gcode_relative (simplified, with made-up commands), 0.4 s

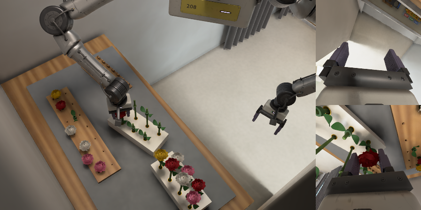R 362 -283 984, 0 0 -100, 44 -90 0, 49. L 253 338 956, 31 -14 -94, -42 -91 0, 94. Base. Camera 1001 1 2131, -53 -10 -84, -22 98 2

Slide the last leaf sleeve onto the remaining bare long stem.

T1 G91 G1 X0.1 Y0.3 Z0.5 A0.0 B0.0 C0.0 S64.0
